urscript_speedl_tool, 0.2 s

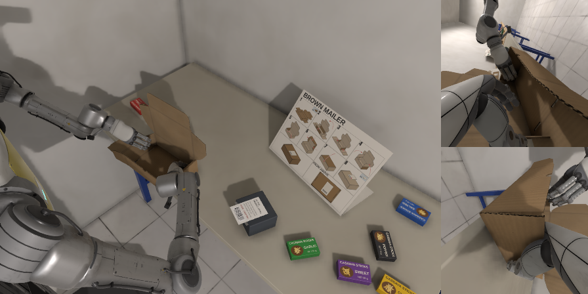R -138 1015 778, 62 66 43, -65 12 75, 9, tips 18 48 133, 24 74 134, 6 72 135, -10 73 131. L -354 964 919, 45 81 39, -76 11 64, 54, tips 12 -10 134, 25 -81 135, 6 -80 135, -11 -81 132. Base. Camera 1890, -1 73 68, 100 1 0

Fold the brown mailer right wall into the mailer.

speedl(in_tool([0.006, -0.003, 0.005, 0.00, 0.00, 0.00]), a=5) # right
rq_move(255) # right
set_thumb([0.000, -0.002, 0.005]) # right
set_index([0.000, 0.000, 0.000]) # right
set_middle([0.000, 0.000, 0.000]) # right
set_ring([0.000, 0.000, 0.000]) # right
speedl(in_tool([-0.018, 0.017, -0.049, -0.15, 0.10, -0.67]), a=5) # left
rq_move(82) # left
set_thumb([-0.004, 0.034, 0.001]) # left
set_index([0.000, -0.035, 0.000]) # left
set_middle([0.000, -0.035, 0.001]) # left
set_ring([0.000, -0.035, 0.002]) # left
set_base([0.000, 0.000, 0.00])
